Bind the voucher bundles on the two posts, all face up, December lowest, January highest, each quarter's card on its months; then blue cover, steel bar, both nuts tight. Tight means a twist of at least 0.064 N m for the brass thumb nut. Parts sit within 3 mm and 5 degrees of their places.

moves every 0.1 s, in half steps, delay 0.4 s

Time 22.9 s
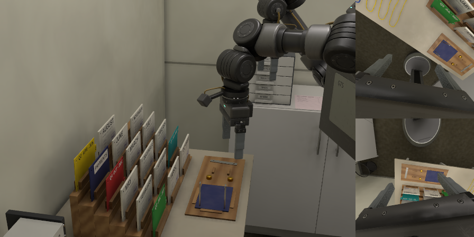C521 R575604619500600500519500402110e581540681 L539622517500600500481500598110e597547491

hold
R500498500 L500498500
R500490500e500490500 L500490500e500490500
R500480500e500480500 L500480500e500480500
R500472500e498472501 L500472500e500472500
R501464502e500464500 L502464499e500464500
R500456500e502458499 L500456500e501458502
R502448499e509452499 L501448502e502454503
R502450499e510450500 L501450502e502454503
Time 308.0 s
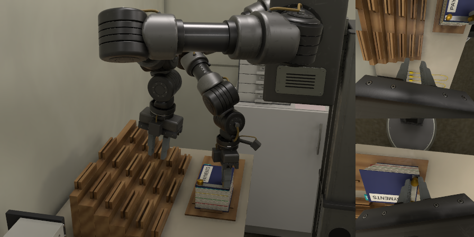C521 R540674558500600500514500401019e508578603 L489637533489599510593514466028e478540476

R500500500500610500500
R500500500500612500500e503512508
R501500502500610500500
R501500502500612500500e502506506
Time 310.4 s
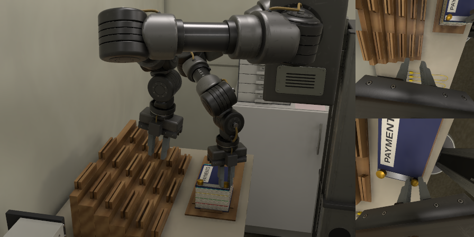C521 R540675558500600500598500521019e510585607 L489637533489599510593514466028e478540476

R500500500500566500500
hold
hold
hold
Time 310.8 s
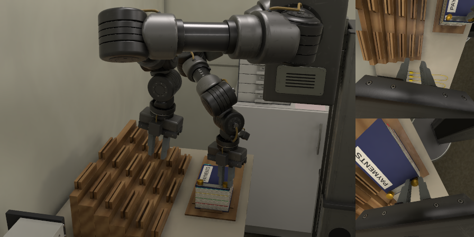C521 R540675558500600500582500443019e510586607 L489637533489599510593514466028e478540476

R500500500500500500510
R500500500500500500507
hold
hold
R500500500500476500500
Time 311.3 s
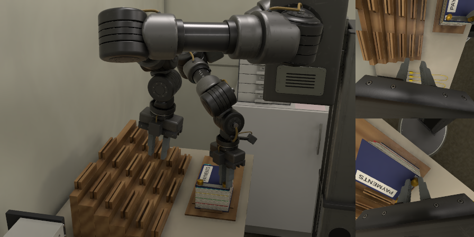C521 R540675558500600500562500421019e511588608 L489637533489599510593514466028e478540476

R500500500500432500500
R500500500500400500500e493474483
R500500500500390500500
R500500500500390500500
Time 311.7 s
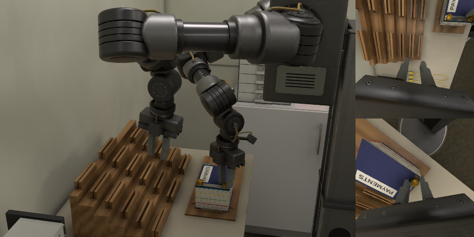C521 R540675558500600500562500421026e511588608 L489637533489599510593514466028e478540476

R500498500500388500500e497488492
R500498500500388500500
R501500502500390500500e499496498
R500500500500390500500e502506503
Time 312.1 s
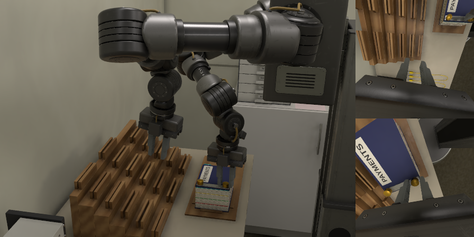C521 R540675558500600500596500473026e509583606 L489637533489599510593514466028e478540476

R500500500500388500500
R500500500500390500500e501504502
R500500500500388500500
R500500500500388500500e500504503
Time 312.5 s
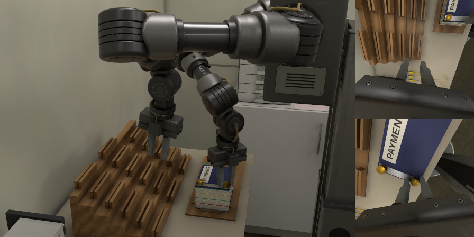C521 R540675558500600500585500552026e509581604 L489637533489599510593514466028e478540476

R500500500500388500500e500502503
R501500502500390500500e501502502
R501500502500390500500e500500503
R500500500500390500500
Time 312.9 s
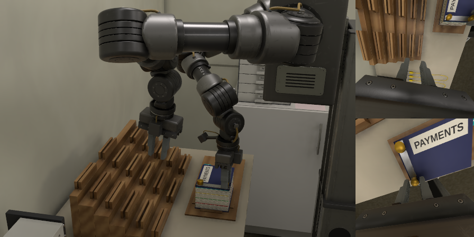C521 R540675558500600500520500598026e509581604 L489637533489599510593514466028e478540476

R500500500500388500500e500504503
R500498500500388500500
R500500500500388500500e501506504
R500500500500390500500
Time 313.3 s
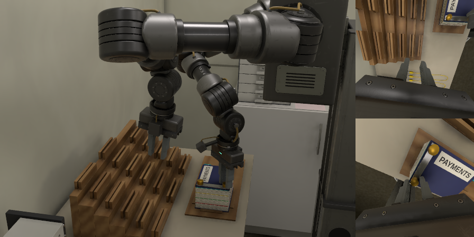C521 R540675558500600500450500587026e509581604 L489637533489599510593514466028e478540476

R501500502500390500500e500500503
R500498500500388500500e501504504
R500500500500388500500
R500500500500390500500e501504504
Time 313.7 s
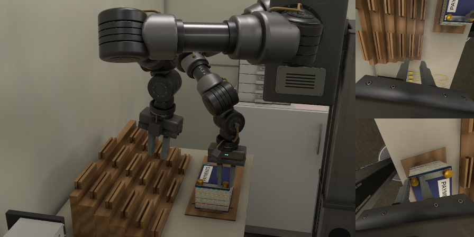C521 R540675558500600500401500512026e509581604 L489637533489599510593514466028e478540476

R500500500500390500500
R500500500502390499500e499498498
R500500500502390499500e500502500
R502500499500414500500
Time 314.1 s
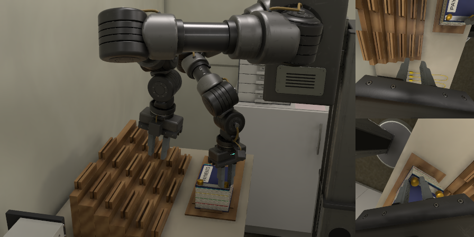C521 R540675558500600500424500435026e509581604 L489637533489599510593514466028e478540476

R500500500500456500500
R500500500500488500500
hold
R501500502500500500474
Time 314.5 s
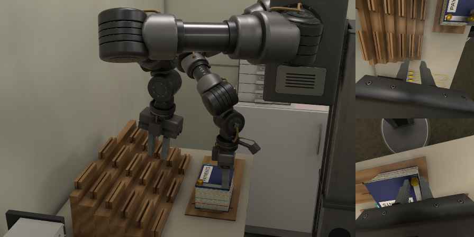C521 R540675558500600500495500400026e509581604 L489637533489599510593514466028e478540476

hold
hold
hold
hold
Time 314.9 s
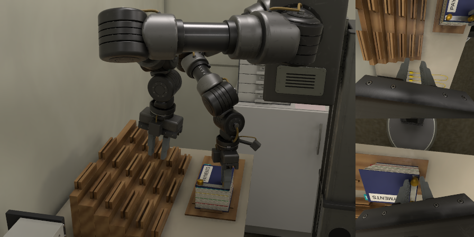C521 R540675558500600500515500401026e509580604 L489637533489599510593514466028e478540476

hold
R500500500500526500500
R500500500500570500500
R500500500500600500500
R500500500500608500500
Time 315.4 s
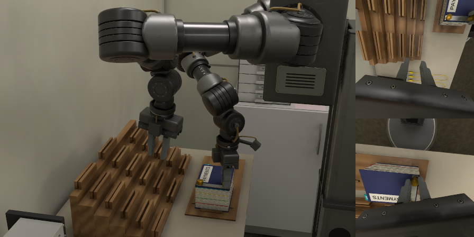C521 R540675558500600500515500401019e509580604 L489637533489599510593514466028e478540476

R500500500498610501500e505518511
R500500500498612501500e502504503
R500500500500612500500
R500500500500612500500e499496498
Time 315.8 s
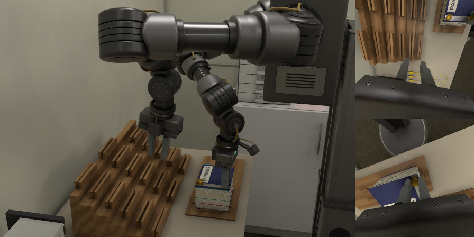C521 R540675558500600500462500407019e509583605 L489637533489599510593514466028e478540476

R500500500500612500500
R500500500500610500500e500500500
R500500500500610500500e498496497
R501500502500610500500
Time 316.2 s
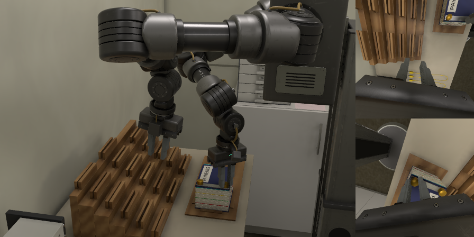C521 R540675558500600500411500455019e510586607 L489637533489599510593514466028e478540476

R501500502501612502500e499496498
R501500502501610502500
R500500500500610500500e498492497
R500500500500612500500e498496497
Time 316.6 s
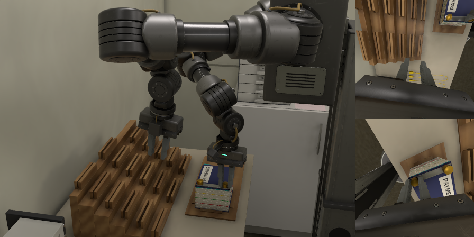C521 R540675558500600500411500545019e510585607 L489637533489599510593514466028e478540476

R500500500500612500500
R500500500500610500500e500500497
R500500500500612500500
R500500500500612500500e499494496
